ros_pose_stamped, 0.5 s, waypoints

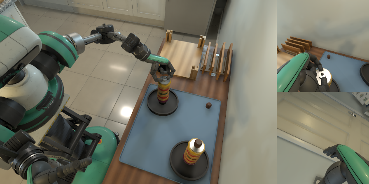R 505 -250 460, 93 32 17, 34 -93 -11, 96, tips 15 -12 123, 21 106 124, 4 106 125, -13 107 122, -28 104 102. L 539 267 192, 36 -44 -82, -77 -64 0, 8, tips 18 -31 107, 18 -62 109, 7 -44 65, -10 -42 58, -21 -41 53. Base. Camera 641 -253 855, -24 53 -82, 94 34 -6
right_pose: {position: {x: 0.5050, y: -0.2496, z: 0.4603}, orientation: {x: -0.639, y: -0.071, z: -0.748, w: 0.167}}
right_gripper: {position: 0.0960}
right_thumb: {thumb_x: 0.0149, thumb_y: -0.0120, thumb_z: 0.1231}
right_index: {index_x: 0.0211, index_y: 0.1057, index_z: 0.1242}
right_middle: {middle_x: 0.0040, middle_y: 0.1063, middle_z: 0.1253}
right_ring: {ring_x: -0.0125, ring_y: 0.1067, ring_z: 0.1216}
right_little: {little_x: -0.0281, little_y: 0.1044, little_z: 0.1022}
left_pose: {position: {x: 0.5387, y: 0.2667, z: 0.1919}, orientation: {x: 0.864, y: -0.406, z: 0.268, w: 0.127}}
left_gripper: {position: 0.0077}
left_thumb: {thumb_x: 0.0180, thumb_y: -0.0307, thumb_z: 0.1069}
left_index: {index_x: 0.0179, index_y: -0.0625, index_z: 0.1089}
left_middle: {middle_x: 0.0066, middle_y: -0.0443, middle_z: 0.0646}
left_ring: {ring_x: -0.0102, ring_y: -0.0416, ring_z: 0.0579}
left_little: {little_x: -0.0214, little_y: -0.0411, little_z: 0.0525}
base: {forward: 0.0000, left: 0.0000, turn_left: 0.000}

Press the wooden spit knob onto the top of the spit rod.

right_pose: {position: {x: 0.5048, y: -0.2496, z: 0.4604}, orientation: {x: -0.639, y: -0.071, z: -0.748, w: 0.167}}
left_pose: {position: {x: 0.6071, y: 0.2578, z: 0.1965}, orientation: {x: 0.834, y: -0.476, z: 0.242, w: 0.137}}
left_gripper: {position: 0.0202}
left_thumb: {thumb_x: 0.0171, thumb_y: -0.0225, thumb_z: 0.1072}
left_index: {index_x: 0.0171, index_y: -0.0716, index_z: 0.1082}
left_middle: {middle_x: 0.0066, middle_y: -0.0433, middle_z: 0.0718}
left_ring: {ring_x: -0.0102, ring_y: -0.0416, ring_z: 0.0599}
left_little: {little_x: -0.0214, little_y: -0.0391, little_z: 0.0555}
base: {forward: 0.0001, left: 0.0000, turn_left: 0.000}
